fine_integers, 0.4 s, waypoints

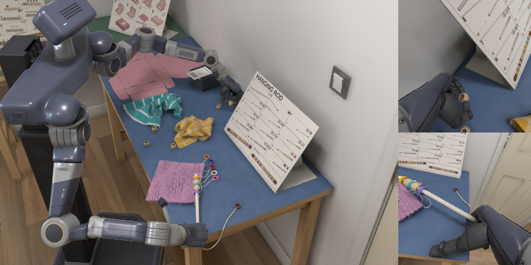R 458 -283 778, -4 43 -90, 97 24 7, 36, tips 60 -13 115, 21 42 62, 5 33 87, -10 37 59, -15 24 69. L 567 414 832, -10 -18 -98, -99 2 10, 9, tips 18 -30 106, 18 -63 108, 7 -45 64, -10 -41 58, -21 -40 52. Base. Camera 560 -1169 1953, -7 77 -63, 100 7 -2
45845,-28268,77799,-17086,-22182,-4647,3586,5976,-1311,11519,2111,4236,6228,524,3314,8703,-985,3731,5876,-1474,2394,6898,56715,41413,83161,20692,-20929,815,910,1801,-2975,10618,1779,-6300,10816,660,-4469,6404,-1023,-4138,5784,-2144,-4035,5242,0,0,0

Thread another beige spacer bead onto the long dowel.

45867,-28300,77809,-17077,-22182,-4652,3560,5960,-1311,11586,2108,4244,6184,522,3314,8770,-1059,4031,5690,-1251,2415,6798,51409,37450,84282,20614,-17682,1498,0,1826,-3157,10522,1807,-5781,10596,662,-4476,6402,-952,-4077,5841,-2099,-4017,5237,16,-5,-3
